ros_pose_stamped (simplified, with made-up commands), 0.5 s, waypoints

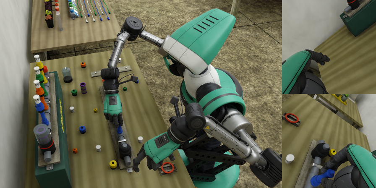R 496 58 111, -3 6 -100, 17 98 5, 5, tips 14 33 124, 25 52 126, 7 54 125, -10 43 56, -22 41 51. L 443 399 273, 0 0 -100, -100 0 0, 96, tips 15 12 123, 24 -105 124, 6 -106 125, -10 -40 66, -21 -39 59. Base. Camera 612 865 1001, -19 -72 -67, -96 27 -1
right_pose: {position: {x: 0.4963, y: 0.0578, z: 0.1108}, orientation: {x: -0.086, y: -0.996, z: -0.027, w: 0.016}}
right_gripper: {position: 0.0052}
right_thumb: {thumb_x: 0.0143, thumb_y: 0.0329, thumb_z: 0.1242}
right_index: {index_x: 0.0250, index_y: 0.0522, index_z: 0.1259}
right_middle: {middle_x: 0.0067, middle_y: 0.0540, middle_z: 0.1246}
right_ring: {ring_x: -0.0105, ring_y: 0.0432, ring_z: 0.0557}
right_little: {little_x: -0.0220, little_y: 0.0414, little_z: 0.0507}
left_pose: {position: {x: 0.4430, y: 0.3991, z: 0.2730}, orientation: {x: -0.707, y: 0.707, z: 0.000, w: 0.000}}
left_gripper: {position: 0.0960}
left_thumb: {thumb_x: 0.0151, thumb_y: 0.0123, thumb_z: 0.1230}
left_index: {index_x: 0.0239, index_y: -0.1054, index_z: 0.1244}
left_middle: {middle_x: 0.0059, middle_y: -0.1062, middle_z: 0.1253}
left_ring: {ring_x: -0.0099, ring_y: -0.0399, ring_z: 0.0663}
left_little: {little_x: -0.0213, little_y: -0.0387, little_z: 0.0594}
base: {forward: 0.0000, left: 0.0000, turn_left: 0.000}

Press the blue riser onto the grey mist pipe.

right_pose: {position: {x: 0.4966, y: 0.0579, z: 0.0971}, orientation: {x: -0.085, y: -0.996, z: -0.027, w: 0.016}}
right_gripper: {position: 0.0000}
right_thumb: {thumb_x: 0.0193, thumb_y: 0.0580, thumb_z: 0.1141}
right_index: {index_x: 0.0202, index_y: 0.0374, index_z: 0.1189}
right_middle: {middle_x: 0.0056, middle_y: 0.0439, middle_z: 0.1196}
right_ring: {ring_x: -0.0107, ring_y: 0.0436, ring_z: 0.0554}
right_little: {little_x: -0.0213, little_y: 0.0407, little_z: 0.0513}
left_pose: {position: {x: 0.4434, y: 0.3992, z: 0.2727}, orientation: {x: -0.707, y: 0.707, z: 0.000, w: 0.000}}
left_thumb: {thumb_x: 0.0150, thumb_y: 0.0120, thumb_z: 0.1231}
left_index: {index_x: 0.0231, index_y: -0.1057, index_z: 0.1242}
left_middle: {middle_x: 0.0060, middle_y: -0.1062, middle_z: 0.1253}
left_ring: {ring_x: -0.0100, ring_y: -0.0400, ring_z: 0.0662}
left_little: {little_x: -0.0210, little_y: -0.0387, little_z: 0.0593}
